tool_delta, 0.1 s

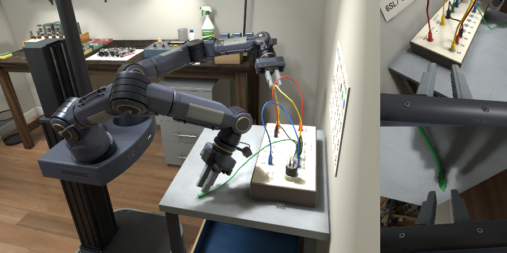R -13 612 775, -51 83 -24, 44 0 -90, 22. L 295 475 1205, 6 54 -84, -100 -1 -7, 22. Base. Camera 1492, -4 47 88, 100 9 0

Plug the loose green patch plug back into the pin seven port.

R511499514499500499500 L500500500500500500500 B500500500
